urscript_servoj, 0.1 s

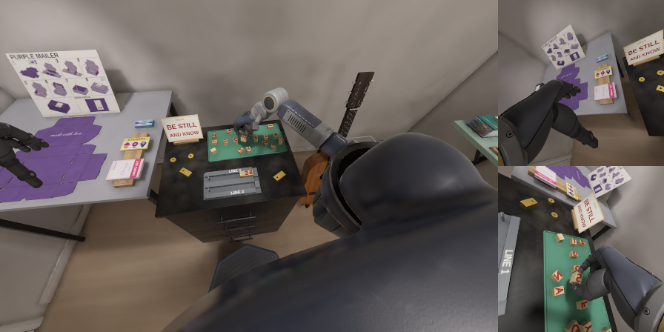R joints 64 56 -76 86 67 -65 -21, 540 -273 904, 0 -1 -100, 83 56 0, 10, tips 15 28 124, 16 63 125, 7 44 67, -10 41 60, -22 41 54. L joints 55 84 -55 102 65 -97 35, 511 264 1141, 0 0 -100, -100 0 0, 96, tips 15 12 123, 21 -106 124, 4 -106 125, -13 -107 122, -28 -104 102. Torso joints 599. Base. Head -31 57. Camera 94 -36 1447, 47 -28 -84, -51 -86 0
servoj([1.1114, 0.9858, -1.3200, 1.5067, 1.1748, -1.1306, -0.3678]) # right
rq_move(227) # right
set_thumb([0.015, 0.028, 0.124]) # right
set_index([0.016, 0.063, 0.125]) # right
set_middle([0.007, 0.044, 0.067]) # right
set_ring([-0.010, 0.041, 0.060]) # right
set_little([-0.022, 0.041, 0.054]) # right
servoj([0.9675, 1.4583, -0.9555, 1.7765, 1.1415, -1.6891, 0.6101]) # left
rq_move(0) # left
set_thumb([0.015, 0.012, 0.123]) # left
set_index([0.021, -0.106, 0.124]) # left
set_middle([0.004, -0.106, 0.125]) # left
set_ring([-0.013, -0.107, 0.122]) # left
set_little([-0.028, -0.104, 0.102]) # left
set_torso([0.599])
set_base([0.000, 0.000, 0.0000])
set_head([-0.5337, 0.9963])

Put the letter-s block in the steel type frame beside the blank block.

servoj([1.0893, 1.0177, -1.3160, 1.4477, 1.3986, -1.2224, -0.7254]) # right
rq_move(255) # right
set_thumb([0.016, 0.034, 0.123]) # right
set_index([0.016, 0.057, 0.124]) # right
set_ring([-0.011, 0.042, 0.058]) # right
set_little([-0.021, 0.041, 0.054]) # right
servoj([0.9664, 1.4611, -0.9536, 1.7746, 1.1434, -1.6907, 0.6099]) # left
set_torso([0.598])
set_base([0.000, 0.000, -0.0001])
